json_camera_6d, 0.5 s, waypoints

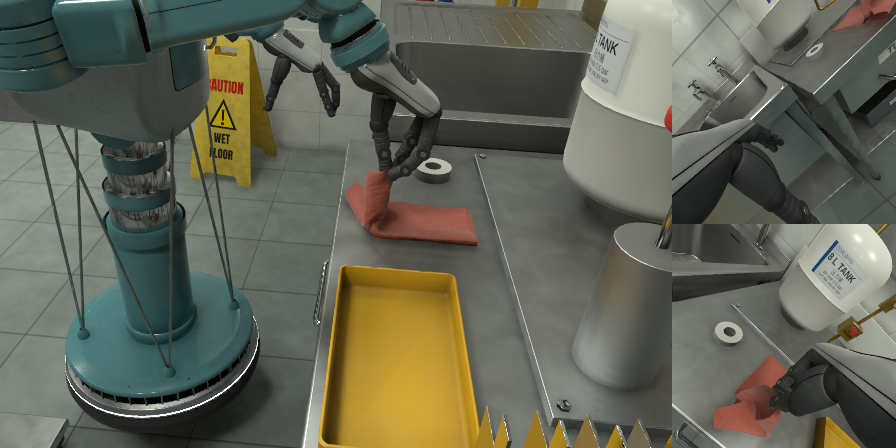R 69 -72 680, -13 84 53, 99 15 0, 0, tips 15 39 125, 22 52 126, 4 48 126. L -66 -214 1033, -4 84 54, -100 -8 4, 96, tips 15 12 123, 21 -106 124, 4 -106 125. Camera 1241, 4 -84 -54
{"right": {"position": [0.069, -0.072, 0.680], "rotation": [0.080, -0.524, 0.848, 0.988, 0.154, 0.002], "gripper": 0.000, "thumb": [0.015, 0.039, 0.125], "index": [0.022, 0.052, 0.126], "middle": [0.004, 0.048, 0.126]}, "left": {"position": [-0.066, -0.214, 1.033], "rotation": [-0.080, 0.533, -0.842, -0.996, -0.080, 0.044], "gripper": 0.096, "thumb": [0.015, 0.012, 0.123], "index": [0.021, -0.106, 0.124], "middle": [0.004, -0.106, 0.125]}}

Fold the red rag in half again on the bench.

{"right": {"position": [0.024, -0.067, 0.689], "rotation": [0.078, -0.522, 0.849, 0.975, -0.138, -0.174], "gripper": 0.000, "thumb": [0.016, 0.054, 0.121], "index": [0.020, 0.043, 0.123], "middle": [0.004, 0.043, 0.124]}, "left": {"position": [-0.066, -0.215, 1.033], "rotation": [-0.080, 0.533, -0.842, -0.996, -0.079, 0.044], "gripper": 0.096, "thumb": [0.015, 0.012, 0.123], "index": [0.021, -0.106, 0.124], "middle": [0.004, -0.106, 0.125]}}
